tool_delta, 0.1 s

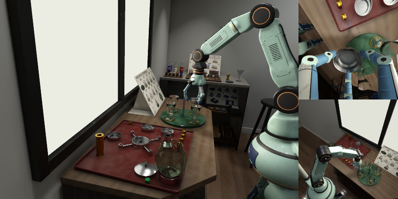R 284 374 1197, -1 100 -1, -37 0 93, 66, tips 0 -42 146, 35 20 146, -35 20 147. Base. Camera 562, 1 31 95, 100 -4 0

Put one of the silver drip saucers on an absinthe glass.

R474527511500499500485t500513497i484491495m516491495 B500500500
